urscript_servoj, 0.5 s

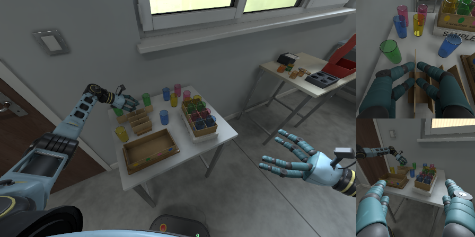R joints -25 18 40 135 -78 79 -144, 370 -247 265, 57 79 -22, 81 -59 -2, 112, tips 19 -66 131, 19 66 131, -19 66 131, -19 -66 131. L joints 45 38 -21 48 -95 70 -160, 644 353 107, 47 -57 -67, -76 -64 0, 3, tips 19 10 130, 19 -9 129, -19 -9 129, -19 9 129. Torso joints 750. Base. Camera 130 13 628, 65 11 -75, 16 -99 0
servoj([-0.4313, 0.3127, 0.7026, 2.3569, -1.3576, 1.3838, -2.5085]) # right
rq_move(0) # right
set_thumb([0.019, -0.066, 0.131]) # right
set_index([0.019, 0.066, 0.131]) # right
set_middle([-0.019, 0.066, 0.131]) # right
set_ring([-0.019, -0.066, 0.131]) # right
servoj([0.7789, 0.6625, -0.3591, 0.8348, -1.6552, 1.2139, -2.7966]) # left
rq_move(249) # left
set_thumb([0.019, 0.010, 0.130]) # left
set_index([0.019, -0.009, 0.129]) # left
set_middle([-0.019, -0.009, 0.129]) # left
set_ring([-0.019, 0.009, 0.129]) # left
set_torso([0.750])
set_base([0.000, 0.000, 0.0000])

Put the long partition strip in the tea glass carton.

servoj([-0.4305, 0.3135, 0.7018, 2.3560, -1.3577, 1.3836, -2.5083]) # right
servoj([0.7735, 0.6660, -0.3585, 0.8475, -1.6558, 1.2119, -2.7880]) # left
rq_move(228) # left
set_thumb([0.019, 0.014, 0.131]) # left
set_index([0.019, -0.014, 0.131]) # left
set_middle([-0.019, -0.014, 0.131]) # left
set_ring([-0.019, 0.014, 0.131]) # left
set_base([0.000, 0.000, 0.0001])
